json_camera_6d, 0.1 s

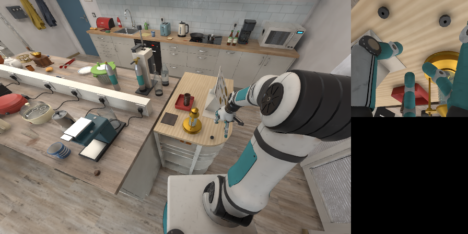R 315 26 804, 3 46 89, -96 -24 15, 43, tips 0 -30 147, 109 -36 132, 17 24 146, -17 24 146, -109 -36 132. Base. Camera 777, 0 -65 -76
{"arm": {"position": [0.315, 0.026, 0.804], "rotation": [-0.278, 0.856, -0.436, -0.960, -0.235, 0.149], "gripper": 0.043, "thumb": [0.000, -0.030, 0.147], "index": [0.109, -0.036, 0.132], "middle": [0.017, 0.024, 0.146], "ring": [-0.017, 0.024, 0.146], "little": [-0.109, -0.036, 0.132]}, "base": [0.000, 0.000, 0.000]}

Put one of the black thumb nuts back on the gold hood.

{"arm": {"position": [0.351, 0.042, 0.838], "rotation": [-0.253, 0.812, -0.526, -0.967, -0.204, 0.149], "gripper": 0.044, "thumb": [0.000, -0.030, 0.147], "index": [0.113, -0.036, 0.130], "middle": [0.017, 0.025, 0.147], "ring": [-0.017, 0.024, 0.147], "little": [-0.113, -0.037, 0.128]}, "base": [0.000, 0.000, 0.000]}
